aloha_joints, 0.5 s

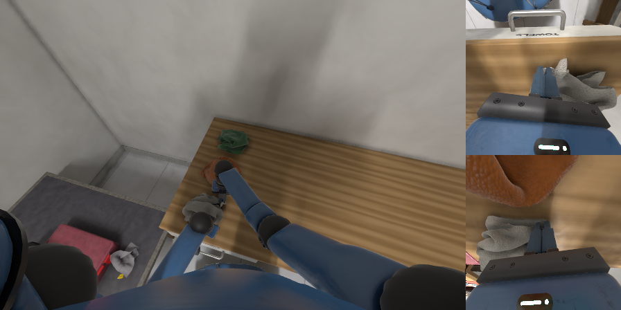R joints -34 26 55 8 -87 -148, 459 72 827, -17 6 -98, 1 -100 -6, 6. L joints -25 -21 109 -3 -80 0, 314 118 826, 15 -2 -99, 43 90 5, 4. Torso joints 781. Base. Head 3 54. Camera 103 4 1697, 58 3 -81, 5 -100 0
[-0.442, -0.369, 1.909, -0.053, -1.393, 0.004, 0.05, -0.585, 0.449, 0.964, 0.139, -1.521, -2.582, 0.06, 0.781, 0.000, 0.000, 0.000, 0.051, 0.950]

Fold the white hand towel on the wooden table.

[-0.436, -0.367, 1.903, -0.051, -1.390, -0.002, 0.03, -0.587, 0.452, 0.953, 0.136, -1.511, -2.587, 0.02, 0.834, 0.000, 0.000, 0.000, 0.050, 0.950]
